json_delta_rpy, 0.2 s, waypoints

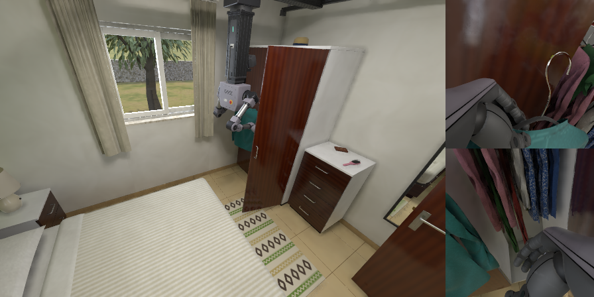R 229 -203 1108, 25 67 -70, 80 -55 -23, 36, tips 15 21 124, 23 72 125, 5 73 125, -13 73 122, -34 74 109. L 460 171 1317, 8 -81 -59, -100 -10 0, 5, tips 14 -33 124, 21 -52 125, 5 -56 125, -12 -59 121, -30 -58 109. Base. Camera -1276 -1319 1979, 57 65 -50, 77 -64 5

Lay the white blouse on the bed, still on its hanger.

{"right": {"position": {"x": -0.6, "y": 0.0, "z": 0.0}, "thumb": {"thumb_x": -0.3, "thumb_y": -0.6, "thumb_z": -0.3}, "index": {"index_x": 0.2, "index_y": 0.2, "index_z": -0.1}, "middle": {"middle_x": 0.0, "middle_y": 0.0, "middle_z": -0.6}, "ring": {"ring_x": -0.4, "ring_y": -0.3, "ring_z": -0.4}, "little": {"little_x": 0.3, "little_y": 0.1, "little_z": 0.0}}, "left": {"position": {"x": -0.3, "y": 0.0, "z": 0.4}, "rotation": {"roll": -0.1, "pitch": 0.1, "yaw": 0.1}, "grip": 0.00, "thumb": {"thumb_x": 3.9, "thumb_y": -35.0, "thumb_z": -17.0}, "index": {"index_x": -1.0, "index_y": 18.1, "index_z": -9.0}, "middle": {"middle_x": 0.0, "middle_y": 9.0, "middle_z": -4.9}, "ring": {"ring_x": 0.1, "ring_y": 5.5, "ring_z": -1.9}, "little": {"little_x": 0.0, "little_y": 0.9, "little_z": 0.0}}, "base": {"forward": 20.5, "left": -0.8, "turn_left": 1.6}}
